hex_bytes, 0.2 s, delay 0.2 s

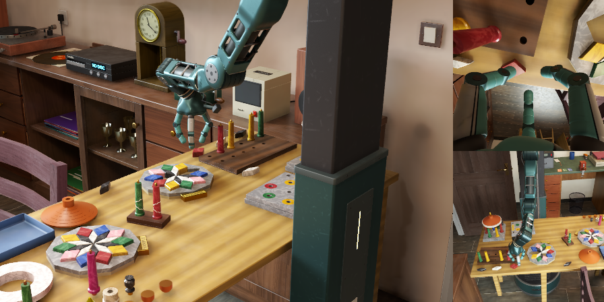R -107 714 1898, 0 100 0, -87 0 -49, 48, tips 0 -32 152, 28 16 152, -28 16 153. Base. Camera 1615, 0 37 93, 100 0 0

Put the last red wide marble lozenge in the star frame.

7E07B48697F48127E1AD4800800800800800800800800800800800800
